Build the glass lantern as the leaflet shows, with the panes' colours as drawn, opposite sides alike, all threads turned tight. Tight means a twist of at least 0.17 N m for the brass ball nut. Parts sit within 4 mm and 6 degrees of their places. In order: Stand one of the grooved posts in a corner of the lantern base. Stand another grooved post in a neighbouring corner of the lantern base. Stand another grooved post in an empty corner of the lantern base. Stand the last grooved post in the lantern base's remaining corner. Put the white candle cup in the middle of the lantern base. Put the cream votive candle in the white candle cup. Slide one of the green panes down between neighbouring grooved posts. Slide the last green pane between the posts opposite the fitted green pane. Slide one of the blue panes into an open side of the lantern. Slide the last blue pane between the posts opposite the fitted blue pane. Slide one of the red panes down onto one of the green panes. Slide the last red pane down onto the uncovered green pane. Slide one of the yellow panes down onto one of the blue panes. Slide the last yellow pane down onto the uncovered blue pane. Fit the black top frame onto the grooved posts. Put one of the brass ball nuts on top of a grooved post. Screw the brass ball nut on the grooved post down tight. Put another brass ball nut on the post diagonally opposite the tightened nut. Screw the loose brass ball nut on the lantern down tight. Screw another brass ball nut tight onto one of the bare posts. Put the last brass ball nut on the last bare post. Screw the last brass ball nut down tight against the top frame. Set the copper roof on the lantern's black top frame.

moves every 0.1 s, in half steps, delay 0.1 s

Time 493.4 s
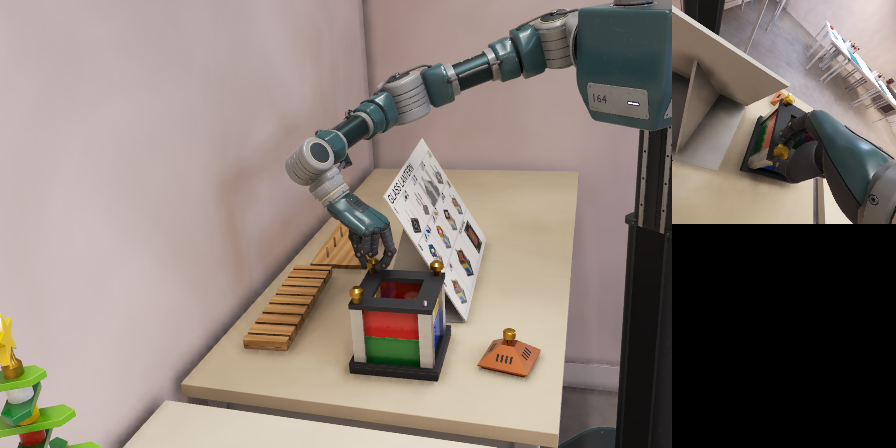C521 R502639560501600501584500445016t514533624i524564625m506565624r490540558l479540553e528577635

R505496498499564502500e506500566
R504496497498566499500t510532486m499488495r499501499l500501499
R505496496498566499500t513531486
R505496496499566502500t516531486r500501499e509488557
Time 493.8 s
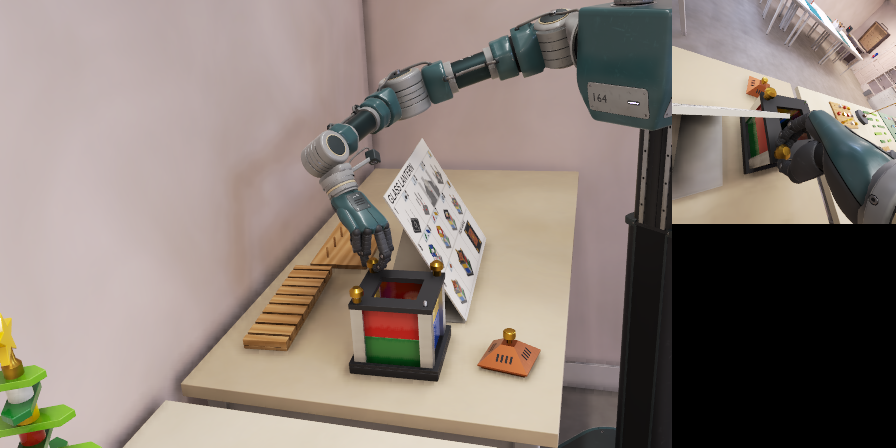C521 R503639561501600501550500414015t506534623i524562625m506566624r490541557l478541552e530577649

R505496496499564502500
R505496496497544501500t518531486r500502499
Rt520532486
hold
